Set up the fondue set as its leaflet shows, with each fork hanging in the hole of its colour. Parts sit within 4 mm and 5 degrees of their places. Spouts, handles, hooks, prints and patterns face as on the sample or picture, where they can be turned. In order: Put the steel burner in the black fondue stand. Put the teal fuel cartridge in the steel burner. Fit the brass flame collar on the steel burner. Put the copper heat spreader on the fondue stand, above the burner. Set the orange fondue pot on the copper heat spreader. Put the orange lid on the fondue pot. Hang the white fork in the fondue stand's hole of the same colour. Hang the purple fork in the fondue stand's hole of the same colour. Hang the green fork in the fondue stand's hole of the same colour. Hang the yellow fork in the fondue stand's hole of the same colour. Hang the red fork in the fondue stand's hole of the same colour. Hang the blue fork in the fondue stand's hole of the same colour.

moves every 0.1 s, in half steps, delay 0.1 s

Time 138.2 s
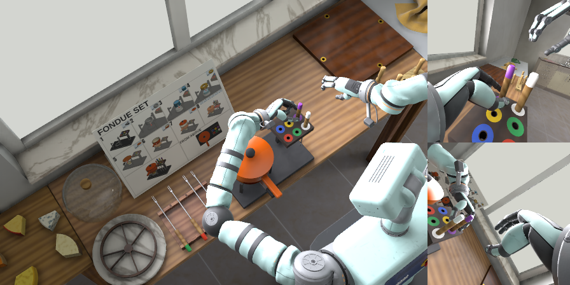C564 R573814437472589535421458545038t512514604i518564605m503565606e677778426 L551842434587549489482509402009t513476605i513445605m506463557e488841347

Lm500499503
hold
hold
L499496496m500500501
L491492497
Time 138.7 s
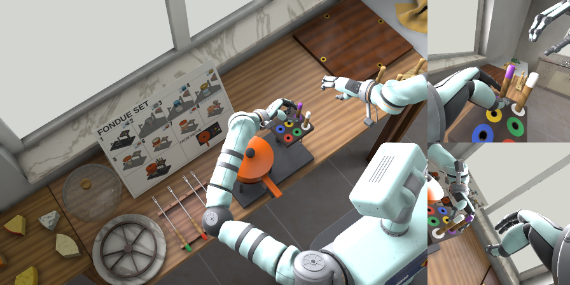C564 R573814437472589535421458545038t512514604i518564605m503565606e677778426 L550842434587549489482509402010t513476605i513445605m506462560e488841347

L480484501502502502500m500500501
L459474498505504507500
L433466488508504513500
L420464468513506516500m500501501
